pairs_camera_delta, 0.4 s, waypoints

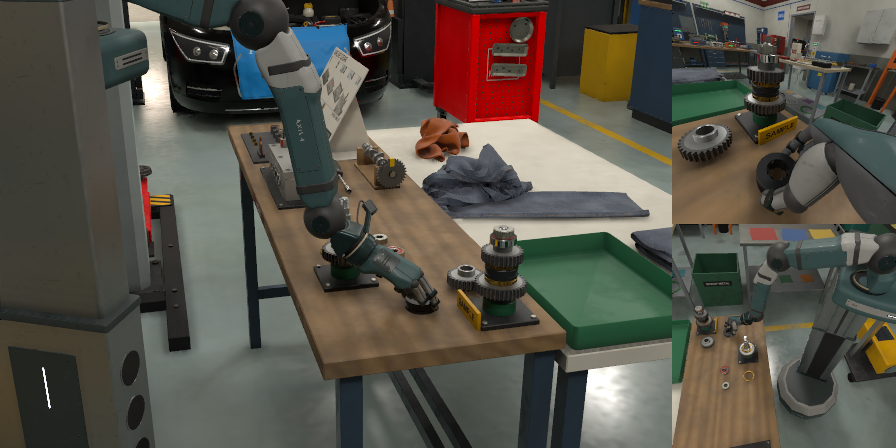R 153 137 1519, 42 63 65, 68 26 -69, 34, tips 15 14 125, 15 83 126, 6 44 73. Base. Camera 698, -2 -93 -36

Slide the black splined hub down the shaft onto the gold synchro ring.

position x=-6 y=-36 z=-7 rotation rx=+0.0 ry=+0.6 rz=+0.1 grip=-15 thumb thumb_x=+1 thumb_y=+13 thumb_z=-2 index index_x=+1 index_y=-13 index_z=-1 middle middle_x=+0 middle_y=+0 middle_z=-5 | base forward=+0 left=+0 turn_left=+0.0
